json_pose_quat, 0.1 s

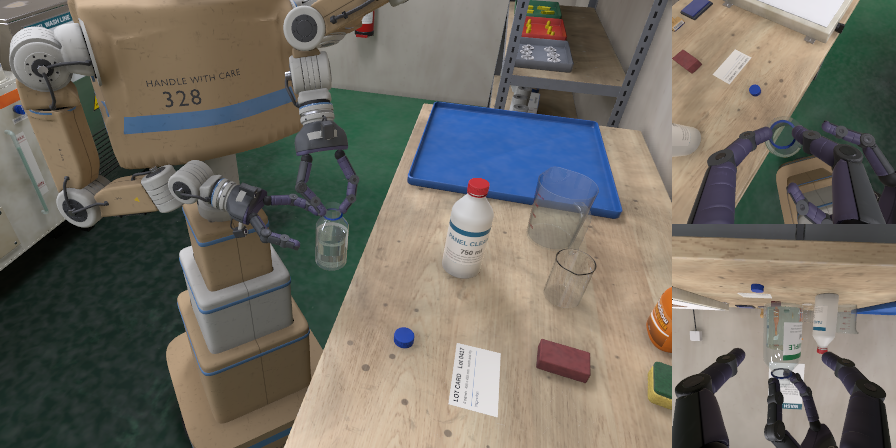R 378 63 145, 71 67 -21, -69 73 0, 90, tips 0 -54 146, 0 53 147. L 417 100 202, 57 -12 -81, -21 -98 0, 22, tips 0 17 145, 0 -21 146. Camera 1027 -214 690, -70 37 -61, 46 89 1
{"right": {"position": [0.378, 0.063, 0.145], "rotation": [0.585, -0.288, 0.721, 0.232], "gripper": 0.090, "thumb": [0.000, -0.054, 0.146], "index": [0.000, 0.053, 0.147]}, "left": {"position": [0.417, 0.100, 0.202], "rotation": [0.032, 0.947, -0.100, 0.303], "gripper": 0.022, "thumb": [0.000, 0.017, 0.145], "index": [0.000, -0.021, 0.146]}}

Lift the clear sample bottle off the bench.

{"right": {"thumb": [0.000, -0.053, 0.146], "index": [0.000, 0.052, 0.146]}, "left": {"gripper": 0.007, "thumb": [0.000, -0.016, 0.127], "index": [0.000, 0.026, 0.116]}}
